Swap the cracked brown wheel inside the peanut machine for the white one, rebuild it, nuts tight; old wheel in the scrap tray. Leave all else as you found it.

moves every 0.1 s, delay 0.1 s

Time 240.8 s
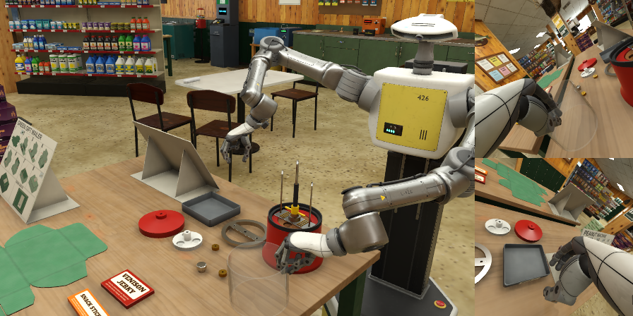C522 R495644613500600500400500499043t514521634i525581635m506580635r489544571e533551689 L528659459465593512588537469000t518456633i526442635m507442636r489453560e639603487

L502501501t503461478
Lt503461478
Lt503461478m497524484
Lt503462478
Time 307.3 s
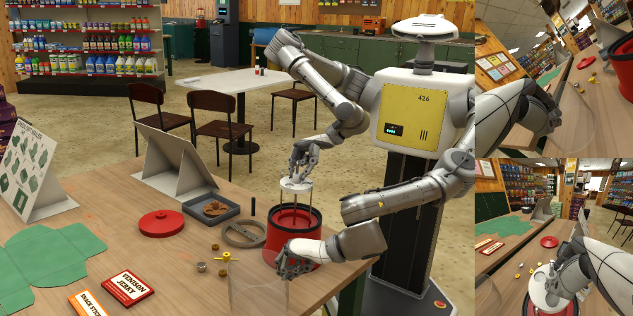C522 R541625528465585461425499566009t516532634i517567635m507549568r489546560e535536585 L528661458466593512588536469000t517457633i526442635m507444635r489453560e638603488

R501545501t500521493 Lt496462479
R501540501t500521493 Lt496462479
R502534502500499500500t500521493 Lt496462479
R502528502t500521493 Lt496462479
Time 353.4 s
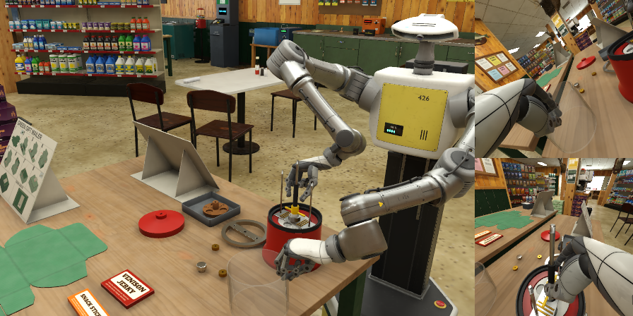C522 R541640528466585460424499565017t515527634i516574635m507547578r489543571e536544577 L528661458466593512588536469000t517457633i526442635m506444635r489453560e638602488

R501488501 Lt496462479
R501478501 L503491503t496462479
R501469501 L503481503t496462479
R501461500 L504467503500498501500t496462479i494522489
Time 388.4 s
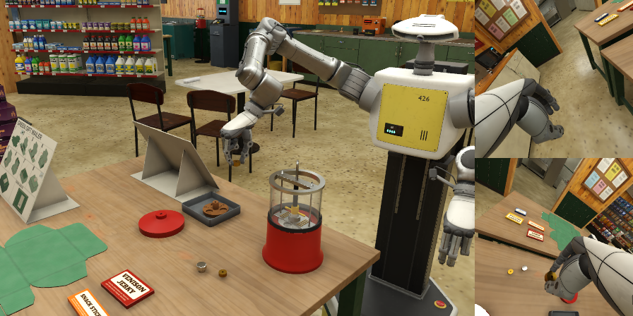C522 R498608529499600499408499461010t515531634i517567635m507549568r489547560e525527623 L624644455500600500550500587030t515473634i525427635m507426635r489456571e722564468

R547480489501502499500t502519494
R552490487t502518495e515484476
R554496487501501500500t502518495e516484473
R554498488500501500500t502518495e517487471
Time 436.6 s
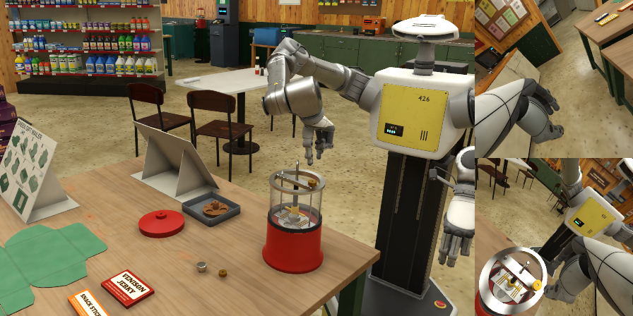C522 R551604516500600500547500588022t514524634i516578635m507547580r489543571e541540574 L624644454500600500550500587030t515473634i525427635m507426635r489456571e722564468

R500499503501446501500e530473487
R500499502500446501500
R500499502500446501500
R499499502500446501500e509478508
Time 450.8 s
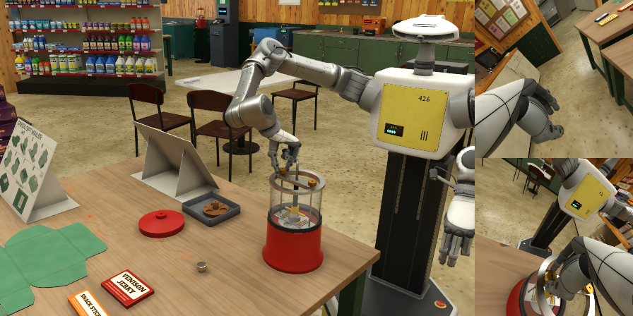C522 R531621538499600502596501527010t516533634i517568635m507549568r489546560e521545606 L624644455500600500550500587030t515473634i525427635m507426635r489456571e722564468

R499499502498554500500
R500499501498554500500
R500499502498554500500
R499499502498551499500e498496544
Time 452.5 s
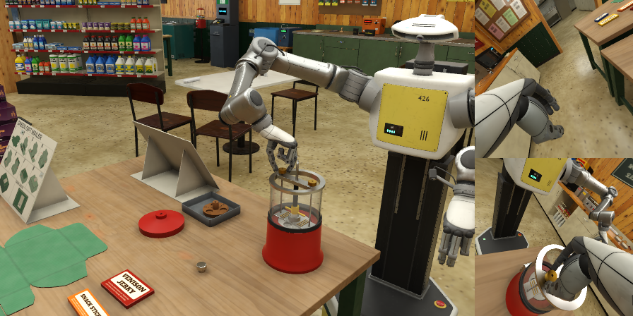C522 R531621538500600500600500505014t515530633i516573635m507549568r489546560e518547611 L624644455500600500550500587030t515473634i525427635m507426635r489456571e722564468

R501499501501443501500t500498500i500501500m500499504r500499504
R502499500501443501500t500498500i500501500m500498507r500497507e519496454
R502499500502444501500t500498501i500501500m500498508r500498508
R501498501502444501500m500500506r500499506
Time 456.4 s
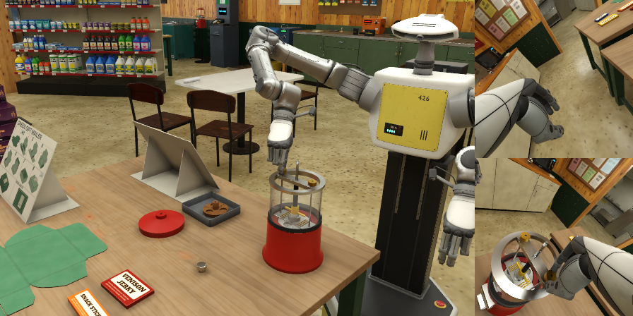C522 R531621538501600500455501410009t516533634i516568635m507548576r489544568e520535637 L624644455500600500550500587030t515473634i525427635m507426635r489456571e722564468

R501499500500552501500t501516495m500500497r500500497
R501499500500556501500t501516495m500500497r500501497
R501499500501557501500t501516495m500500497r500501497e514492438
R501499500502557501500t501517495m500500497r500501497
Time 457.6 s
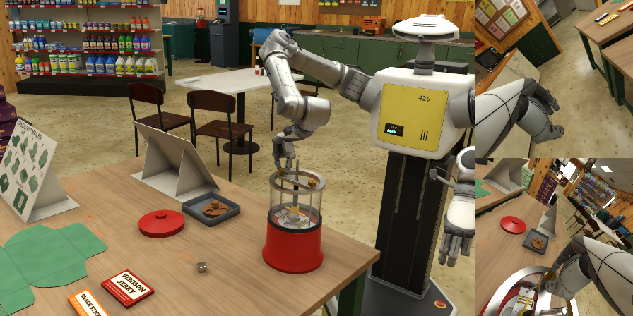C522 R531621538499600500466500594010t516532634i517568636m507549568r489546560e529540590 L624644455500600500550500587030t515473634i525427635m507426635r489456571e722564468

R500499501500557499500t501517495
R500499501499556500500t501517495
R500499502499557500500t501516495
R499499502499557499500t501517495e485511523
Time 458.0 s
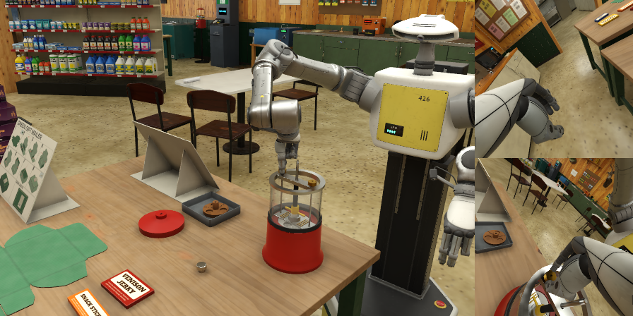C522 R531621538499600500545500590010t516532634i517568636m507549568r489546560e525547594 L624644455500600500550500587030t515473634i525427635m507426635r489456571e722564468

R499499502499557499500t501517495
R500499502499557499500t501517495
R500499502499557499500t501517495
R500499502498557499500t501517495
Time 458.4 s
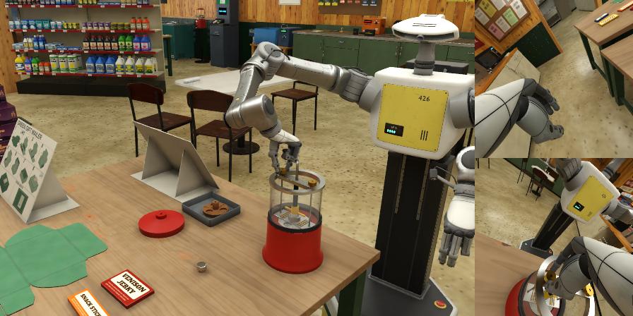C522 R531621538499600501595501530010t515532634i517567635m507549568r489546560e519548609 L624644455500600500550500587030t515473634i525427635m507426635r489456571e722564468

R500499502498557499500t501517495
R500499503498557499500t502517495
R500499502499557499500t502517495
R501499502499541499500t501517495
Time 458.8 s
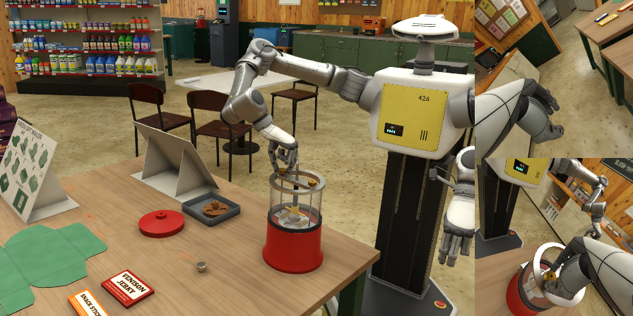C522 R531621538500600501588501452010t516532634i517568635m507549568r489546560e516545629 L624644455500600500550500587030t515473634i525427635m507426635r489456571e722564468

R501498502498520500500t501517495
Rt502517495
Rt501517495
Rt501515495i502485495
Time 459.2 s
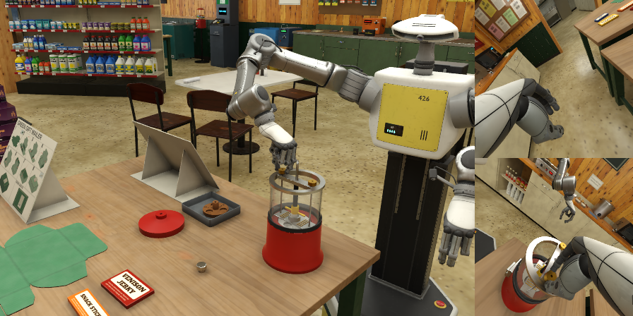C522 R531621538500600500572500430010t516532634i517567635m507549568r489546560e517544634 L624644455500600500550500587030t515473634i525427635m507426635r489456571e722564468

R501499502500498500500t501507498i501493498
R501499502500496500500t500499500i500501500
R501499502500481500500
R501499502500461500500t500499500
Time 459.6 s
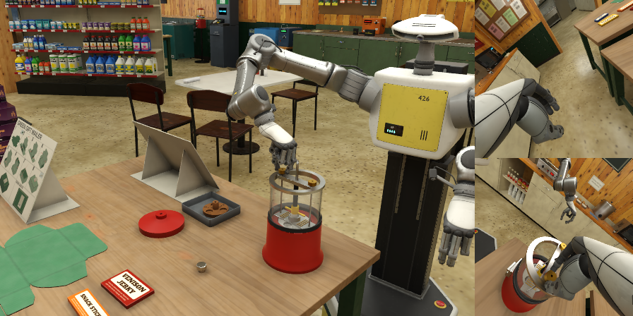C522 R531621538500600500575500434012t515531634i517570636m507549568r489546560e516545632 L624644455500600500550500587030t515473634i525427635m507426635r489456571e722564468

R501500501500448500500t500499500i500499500e500513451
R500500500501444500500t500498500i500501500
R501499500501443500500t499495500i500506500m500500502r500499502
R501499500501443500500t499496500i500506499r500498505
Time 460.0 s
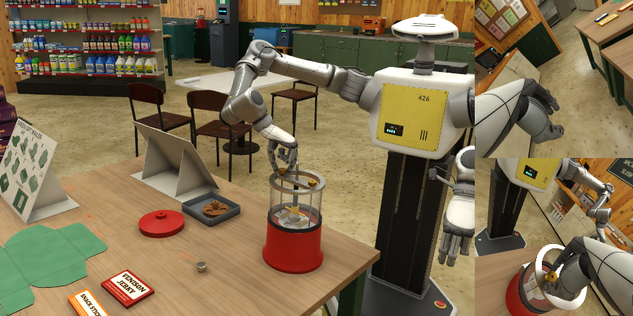C522 R531621538500600499600500500014t515530634i517571636m507549568r489546560e517550613 L624644455500600500550500587030t515473634i525427635m507426635r489456571e721564468

R501499501501444501500i500504499m500498508r500499506e515502448
R501499501501444501500m499498508r500499506
R501498501501444501500i500499500m499499508r500499506
R501499501501443501500m499500505
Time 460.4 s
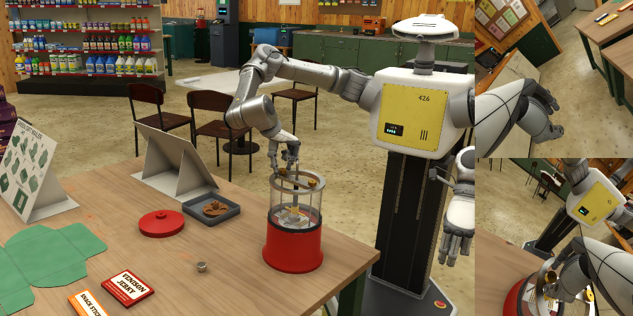C522 R531621538501600499570500571019t515526634i517576635m507547576r489544567e523549597 L624644455500600500550500587030t515473634i525427635m507426635r489456571e722564468

R500499500501443502500e518486474
R500499500501443502500r500500501e521475479
R500498501501443501500r500500501
R501498501501444501500e513476496
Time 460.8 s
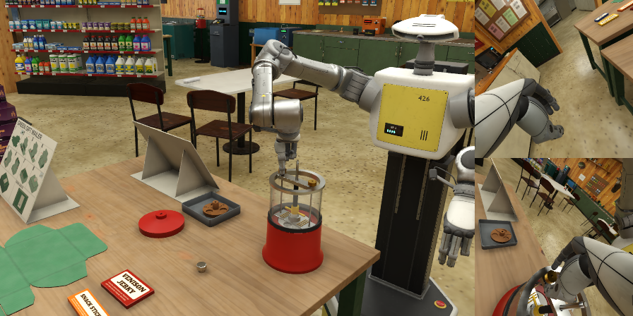C522 R531621538500600499497501600019t515526634i517575635m506547579r489544571e529541590 L624644455500600500550500587030t515473634i525427635m507426635r489456571e722564468

R500498501500444501500
R499499501500444501500
R499499502500444501500
R500499502500444500500
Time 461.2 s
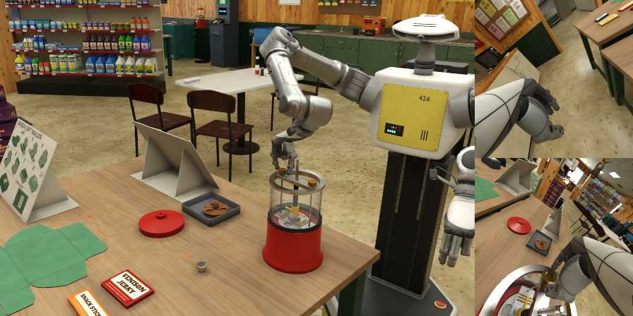C522 R531621538500600500427500568019t515526634i517575635m506547579r489544571e530533596 L624644455500600500550500587030t515473634i525427635m507426635r489456571e722564468

R501498501500443500500
R500499501499443500500
R500499501499443500500
R500498502499444500500
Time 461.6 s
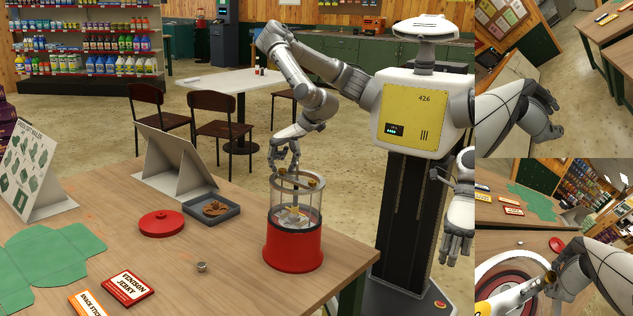C522 R531621538500600500400500495019t515526634i517575635m506547579r489544571e525530612 L624644455500600500550500587030t515473634i525427635m507426635r489456571e722564468

R501499502499444500500e486508555
R501499502499444500500
R501499502499447499500
R501499502499451499500
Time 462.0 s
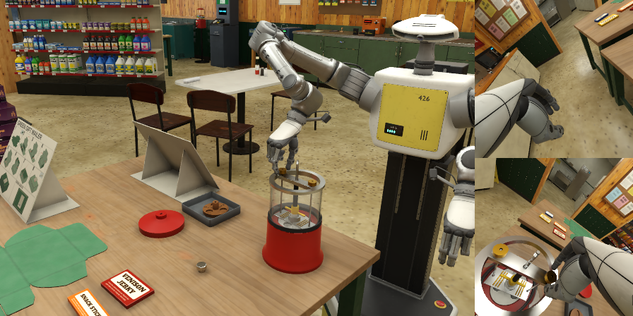C522 R531621538499600502433501426019t515526634i517575635m506547579r489544571e521534633 L624644455500600500550500587030t515473634i525427635m507426635r489456571e722564468

R500499501498459499500
R499498500498476499500e496510515
R499498500498491499500
R501499500
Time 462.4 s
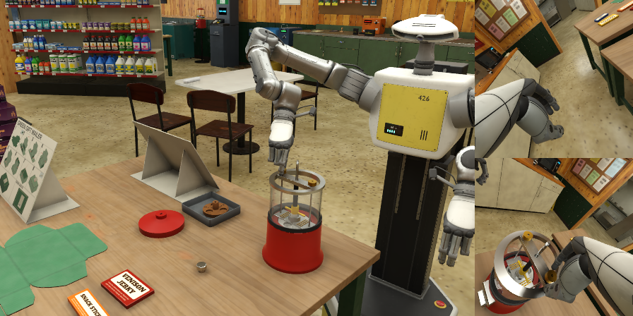C522 R531621538499600501474501404019t515526634i517575635m506547579r489544571e519538641 L624644455500600500550500587030t515473634i525427635m507426635r489456571e721564468

hold
hold
Ri499501500
Rt500504500i499498500
Rt501505500i500494500
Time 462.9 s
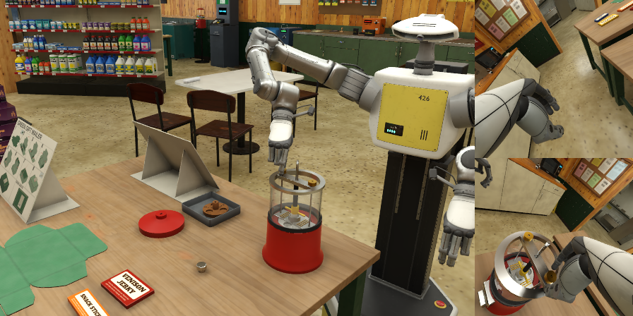C522 R531621538500600500474500403019t515527634i516576635m506547579r489544571e519539641 L624644455500600500550500587030t515473634i525427635m507426635r489456571e721564468

Ri500491500
Rt501504500i500495500
Rt501504500i500496500
Rt500501500i500498500
Rt500506498i501492498m500500499r500500498
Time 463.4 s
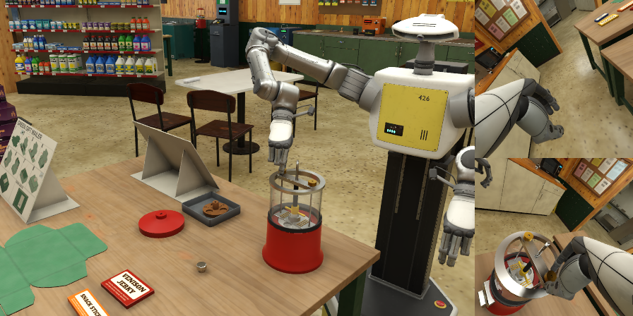C522 R531621538500600500474500403010t515531634i517569635m506547579r489544570e519539641 L624644455500600500550500587030t515473634i525427635m507426635r489456571e721564468

Rt501513496i502485495m501500497r500500497
Rt501516495i502483494r500500497
Rt501515496m500500497r500500497
R502499502500510500500t501516495i503484495m500500497r500500497
R502500502500527500500t501516495m500500497r500500497e502494483
R501499501500540500500t501516496m500500497r500501497
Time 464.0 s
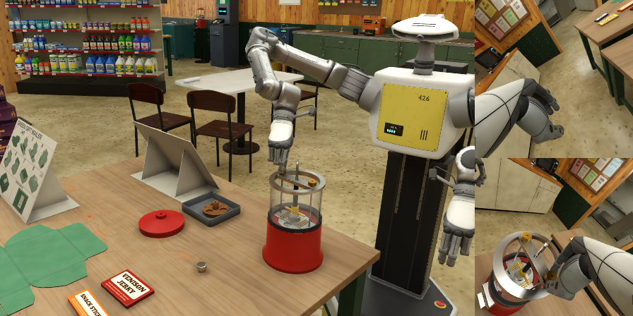C522 R531621538501600500459500409008t516533633i517568635m507547574r489544566e520537639 L624644455500600500550500587030t515473634i525427635m507426635r489456571e722564468

R501499500500549500500t501515496m500500497r500501497
R501499500500554501500t501515496i502483494m500500497r500501497
R501499500501557501500t501515495m500500497r500501497
R501499500501557501500t501515495m500500497
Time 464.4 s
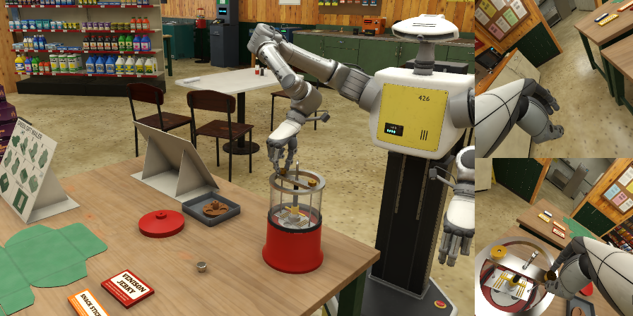C522 R531621538501600499408501460009t516532634i517568635m507547571r489545562e522534622 L624644455500600500550500587030t515473634i525427635m507426635r489456571e721564468

R501499501501557501500t501516495m500501498r500501498e515499441
R501499501501557501500t501516495i502484495m500501498r500501499e517499445
R501499501501557501500t501516495m500502499
R501499501501557501500t501516495e512510459
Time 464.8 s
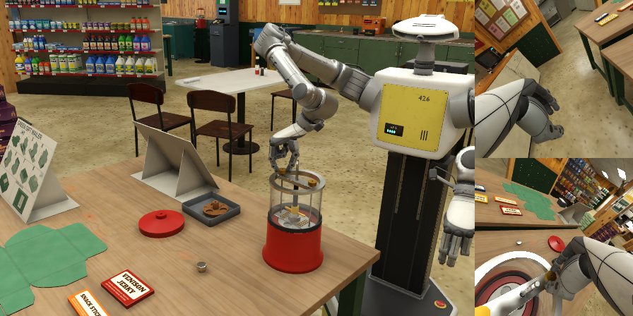C522 R531621538500600499407501538010t516532634i516568635m507548568r489546560e527534601 L624644455500600500550500587030t515473634i525427635m507426635r489456571e721564468

R501499501501557500500t501516496
R501499501501557500500t501516496
R501499501500557500500t501516496
R500499502500557500500t501516495
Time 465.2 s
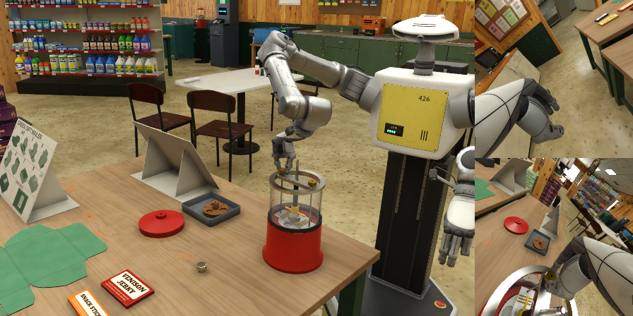C522 R531621538500600500454500589010t516532634i516568635m507549568r489546560e529538593 L624644455500600500550500587030t515473634i525427635m507426635r489456571e722564468

R500499502500556499500t501515495
R500499502500556499500t501515495
R501499502500557500500t501516495
R501499502499557500500t501516495
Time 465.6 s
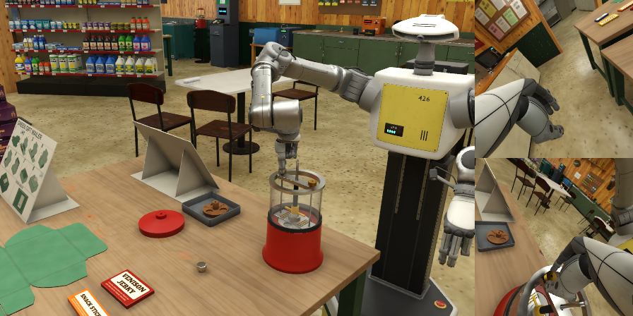C522 R531621538499600501541500591010t516532634i516568635m507549568r489546560e525549593 L624644455500600500550500587030t515473634i525427635m507426635r489456571e722564468

R501499501499557499500t501516495
R500499501499557499500t501516495e485508532
R500499501499557499500t501517495
R501499502499557500500t501516495
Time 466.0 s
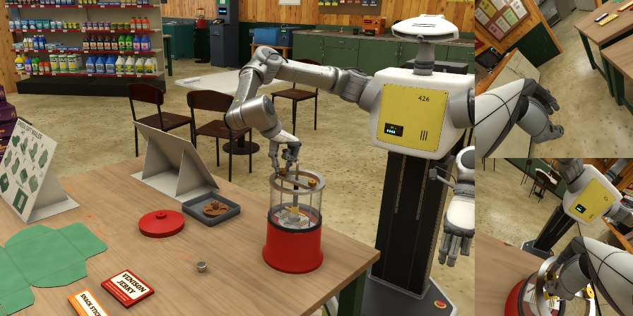C522 R531621538499600501594500534010t516532634i517567635m507549568r489546560e519551606 L624644455500600500550500587030t515473634i525427635m507426635r489456571e722564468

R501499502498557500500t501516495
R500499502498557499500t501516496e493492551
R500499502498557499500t501517495
R500499501498553499500t501517495
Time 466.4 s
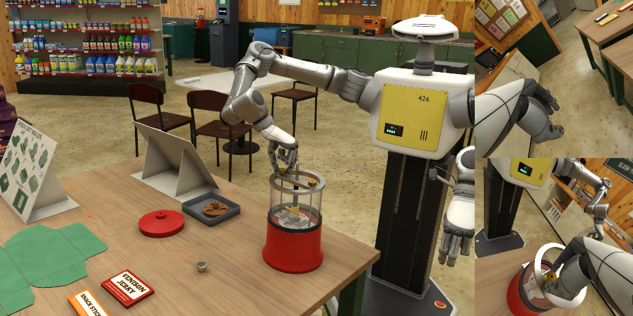C522 R531621538500600502590501456010t516532634i517567635m507549568r489546560e516548627 L624644455500600500550500587030t515473634i525427635m507426635r489456571e722564468

R501498502498534499500t501516495
R501499502499514500500t501516495
R501499501499503500500t501516495
Rt501516495
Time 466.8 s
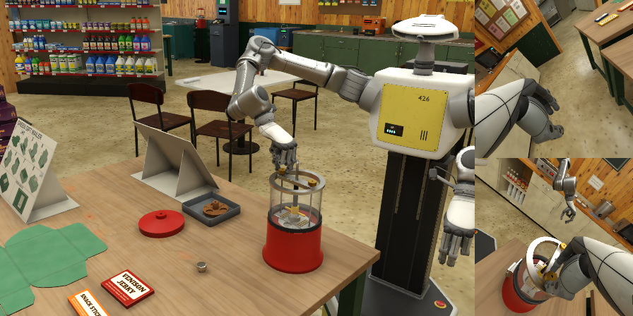C522 R531621538500600501572500431010t516532634i516567635m507549568r489546560e516546634 L624644455500600500550500587030t515473634i525427635m507426635r489456571e722564468

Rt501516495
Rt501516495
Rt501516495
R501499502500499500500t500508498i501492498
R501499502500497500500t500501500i500500501
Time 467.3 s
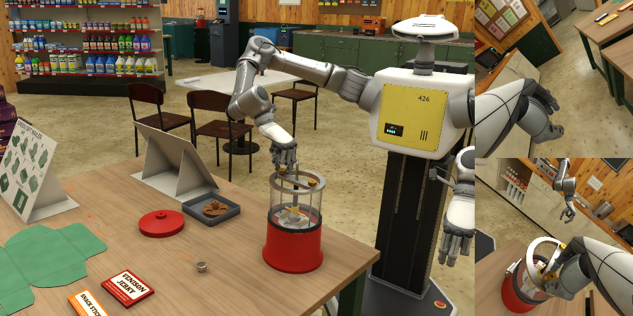C522 R531621538500600500573500431010t516532634i516568635m507549568r489546560e516546635 L624644455500600500550500587030t515473634i525427635m507426635r489456571e722564468

R501499501500485500500t500499500i500501500
R501499501500465501500t500499500
R501500501501450500500t500499500i500500499
R500500500501445500500t500499500
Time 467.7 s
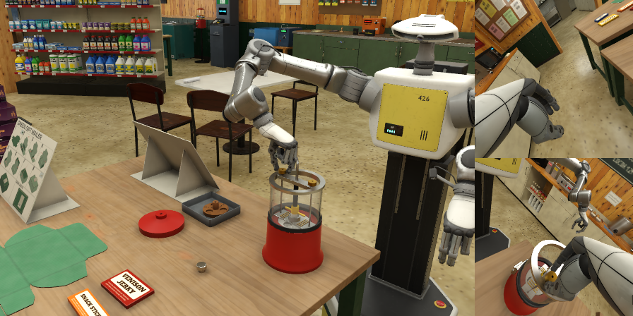C522 R531621538500600500594500467013t515530634i516570636m507549568r489546560e515550625 L624644455500600500550500587030t515473634i525427635m507426635r489456571e722564468

R501499499501444500500t499495500i500504500e508508443
R501499500501443501500i500506500m500501504r500498505
R501498501501443501500t499497500m500498507r500499506
R501499501501444501500i500502500m499500506r500499507
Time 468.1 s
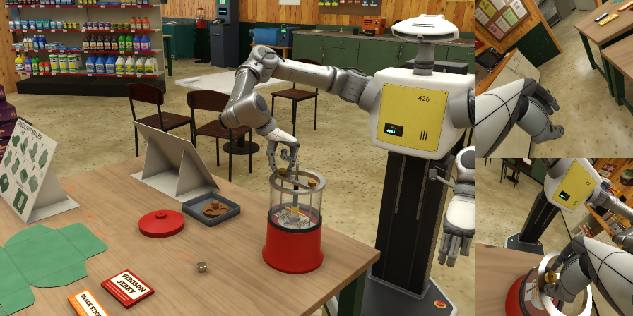C522 R531621538500600499590500545020t515526634i516575635m507549572r489545564e519552605 L624644455500600500550500587030t515473634i525427635m507426635r489456571e722564468

R501499501501444501500m499499506r500499506e517496459
R501499500501444501500m500499505
R501498500501444502500r500499503e520481471
R500498501501443502500m500499503e521473478
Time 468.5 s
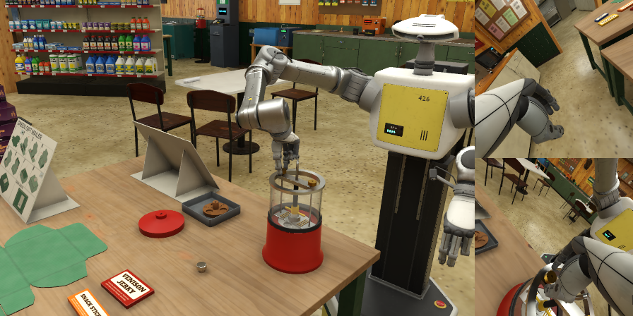C522 R531622538501600499531501595019t515526634i516576636m507547578r489544570e525548593 L624644455500600500550500587030t515473634i525427635m507426635r489456571e722564468

R500498501501443501500m500500502
R500498501501444501500
R500499501500444501500
R499498501500444501500e504480511
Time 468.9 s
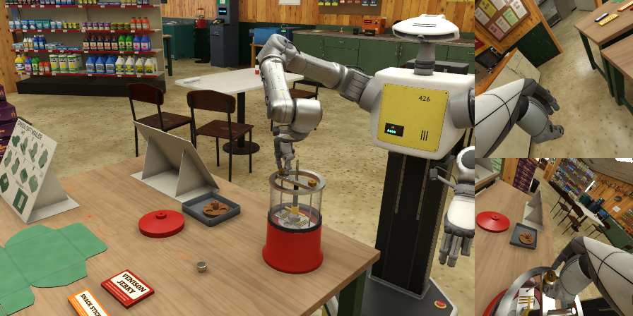C522 R531621538501600500454500589019t515526634i516576636m507547580r489543571e529539592 L624644455500600500550500587030t515473634i525427635m507426635r489456571e722564468

R499498501500443501500
R500498501499443501500
R501499501499444500500
R500499501499444500500
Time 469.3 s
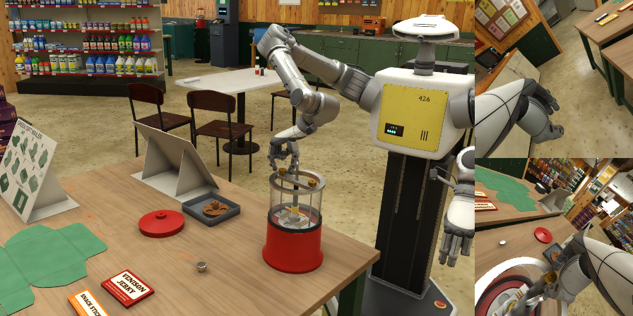C522 R531622538500600500404500529019t515526634i516576636m507547580r489543571e528532602 L624644455500600500550500587030t515473634i525427635m507426635r489456571e722564468

R500498501499444500500
R500498501499443500500
R501499501499444500500
R501499501499443500500
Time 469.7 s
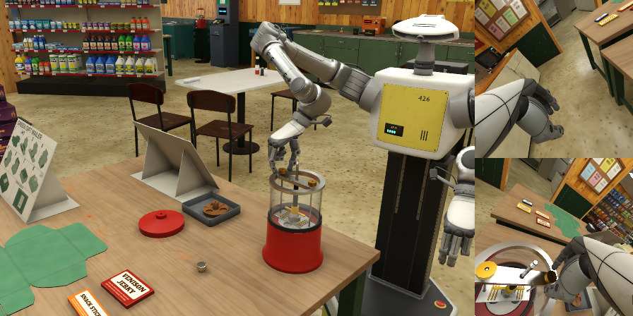C522 R531621538500600501413501452019t515526634i516576636m507547580r489543571e522533622 L624644455500600500550500587030t515473634i525427635m507426635r489456571e722564468

R501499502499446499500e491513549
R500499502499450499500
R500498501498457499500
R499498500498472499500
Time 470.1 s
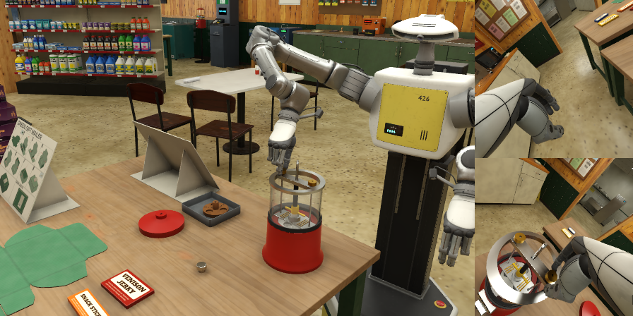C522 R531621538499600502465502406019t515526634i516576636m507547580r489543571e519539639 L624644455500600500550500587030t515473634i525427635m507426635r489456571e722564468

hold
R501499500498498499500
hold
hold
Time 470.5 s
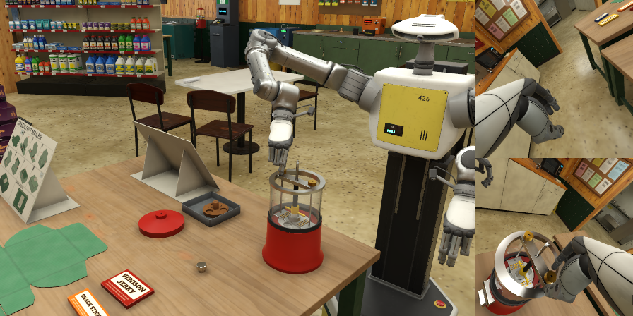C522 R531621538500600500475500403019t515526634i516576636m507547580r489543571e519540642 L624644455500600500550500587030t515473634i525427635m507426635r489456571e722564468

hold
hold
Rt501503500i500496500
Rt501505500i500495500
Ri500495500
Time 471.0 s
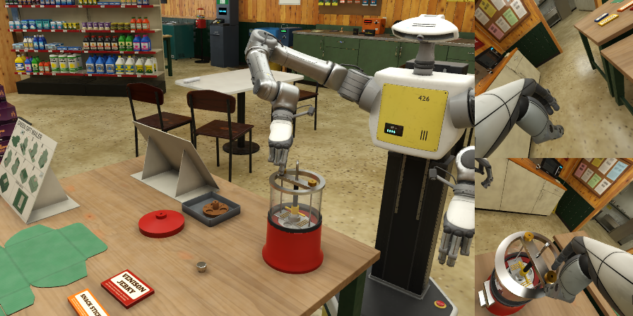C522 R531621538500600500474500403015t515528634i516573636m507547580r489543571e519540642 L624644455500600500550500587030t515473634i525427635m507426635r489456571e722564468

Rt501504500i500494500
Rt501504500
Rt500501500i500498500
Rt500506498i501493497m500500499r500500499
Rt501513496i502486495m500500496r500500497
Rt501516495i502484494
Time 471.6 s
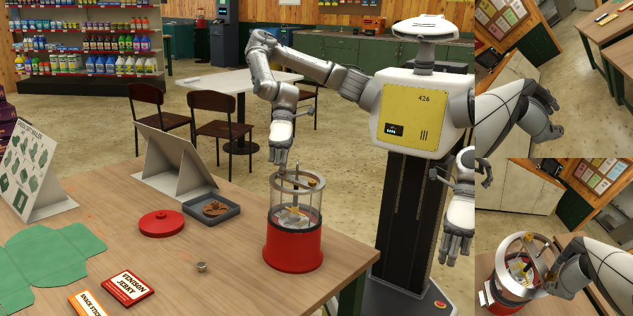C522 R531621538500600500474500403010t515532634i517568635m507547579r489544570e518540642 L624644455500600500550500587030t515473634i525427635m507426635r489456571e722564468

Rt501516495i502485495m500500496r500500497
R501499502500509500500t501516495m500500497r500500497
R501499502501525500500t501516495i503485495m500500497r500500497e501494484
R501499501500539500500t501515496i503484495m500500497r500500497
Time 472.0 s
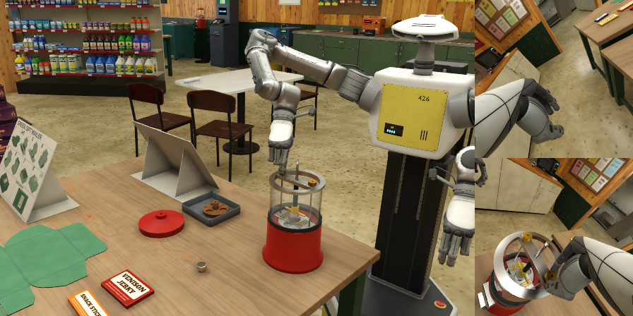C522 R531622538501600500460501408009t516533633i517569635m507547574r489544566e519539639 L624644455500600500550500587030t515473634i525427635m507426635r489456571e722564468

R501499500500548501500t501514496m500500497r500501497
R501499500500554501500t501514496m500500497r500501497
R500499500500557501500t501514496m500500497r500501497
R500499501501557501500t501515496m500500497r500501498
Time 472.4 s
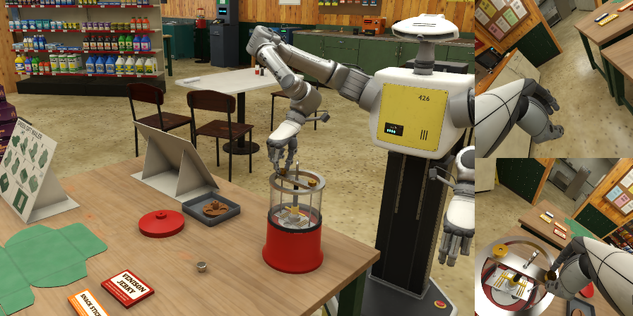C522 R531622538501600499409501458009t516532634i517568635m507547570r489545562e521536623 L624644455500600500550500587030t515473634i525427635m507426635r489456571e721564468

R501499501501557501500t501515496m500501498r500501498e514498441
R501499501501557501500t501516495m500501498r500502499e518497444
R501499501501557501500t501516495
R501499501502557501500t501516495
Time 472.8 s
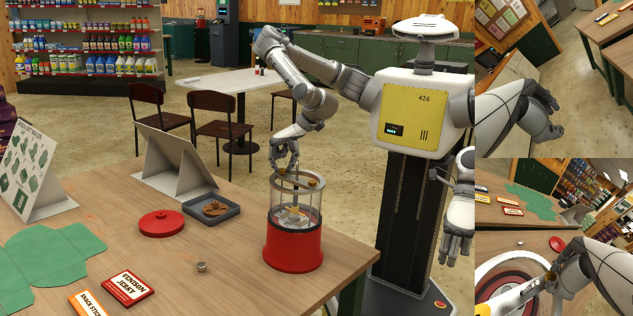C522 R531621538500600498407501536009t516532634i517568635m507548568r489547560e526535602 L624644455500600500550500587030t515473634i525427635m507426635r489456571e721564468

R500499501501557500500t501515495e509513466
R500499502501557500500t501515496e511507471
R501499502500556500500t501515496e509506477
R501499501500556500500t501516495
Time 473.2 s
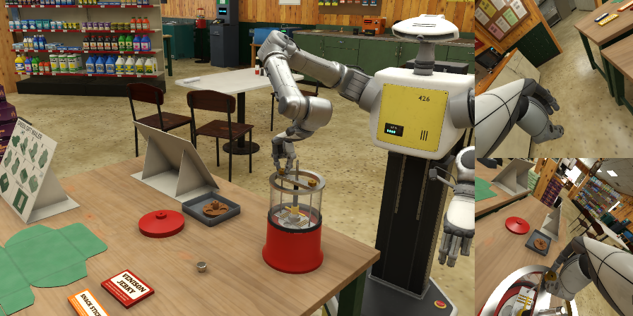C522 R531622538499600500461500592010t516532634i517568635m507548568r489547560e530538591 L624644455500600500550500587030t515473634i525427635m507426635r489456571e722564468

R500499502500557499500t501516495
R500499502500556499500t501515495e491519502
R500499502500556500500t501516495
R501499502499556500500t502516495
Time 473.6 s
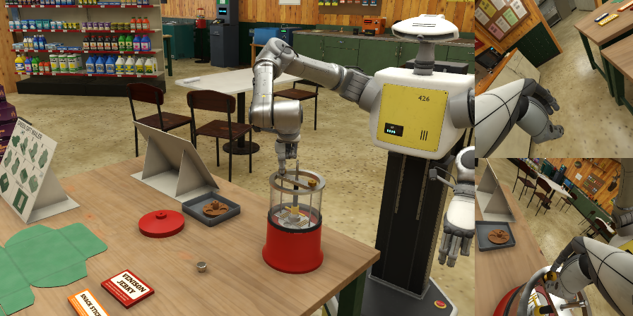C522 R531622538499600501539500592010t516532634i518568635m507548568r489547560e527545592 L624644455500600500550500587030t515473634i525427635m507426635r489456571e722564468

R501499502499557500500t502516495
R500499502499556499500t502516495
R500499502499556499500t502516495
R501499502498557500500
